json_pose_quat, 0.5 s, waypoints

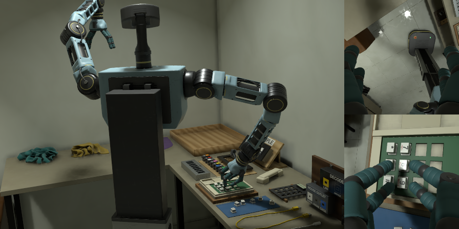R 318 -289 75, 32 50 -81, 58 -78 -25, 21, tips 19 -19 131, 19 18 131, -19 19 131, -19 -19 131. L 470 346 710, 0 0 -100, 0 -100 0, 112, tips 19 66 131, 19 -66 131, -19 -66 131, -19 66 131. Base. Camera -1552 -482 836, 95 22 -22, 22 -97 -6
{"right": {"position": [0.318, -0.289, 0.075], "rotation": [0.204, -0.914, -0.264, -0.232], "gripper": 0.021, "thumb": [0.019, -0.019, 0.131], "index": [0.019, 0.018, 0.131], "middle": [-0.019, 0.019, 0.131], "ring": [-0.019, -0.019, 0.131]}, "left": {"position": [0.470, 0.346, 0.710], "rotation": [0.000, 1.000, 0.000, -0.001], "gripper": 0.112, "thumb": [0.019, 0.066, 0.131], "index": [0.019, -0.066, 0.131], "middle": [-0.019, -0.066, 0.131], "ring": [-0.019, 0.066, 0.131]}, "base": [0.000, 0.000, 0.000]}

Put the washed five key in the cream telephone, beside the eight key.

{"right": {"position": [0.300, -0.331, 0.086], "rotation": [0.232, -0.726, -0.634, -0.128], "thumb": [0.019, -0.018, 0.132], "index": [0.019, 0.019, 0.132]}, "left": {"rotation": [0.000, 1.000, 0.000, 0.000]}}
